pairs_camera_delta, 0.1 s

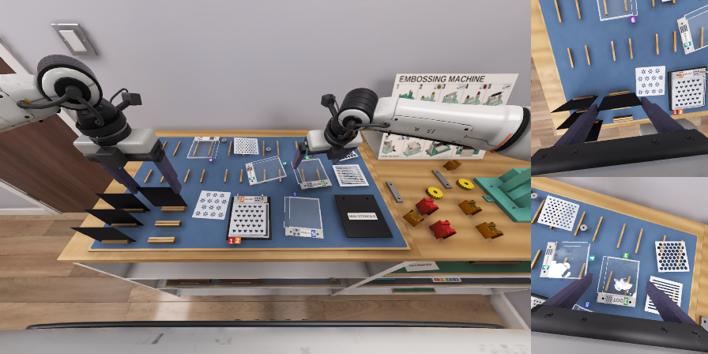R 165 -49 589, -5 31 95, 99 -11 9, 124. L -284 28 458, 0 64 77, 100 -1 0, 99. Base. Head 0 50. Camera 1354, 0 -64 -77

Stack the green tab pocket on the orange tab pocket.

R: position x=-1 y=-3 z=+5 rotation rx=-1.6 ry=+0.0 rz=+0.1 | L: position x=+0 y=+0 z=+0 grip=-5 | base forward=+0 left=+0 turn_left=+0.0 | head pan=+0.1 tilt=-0.1
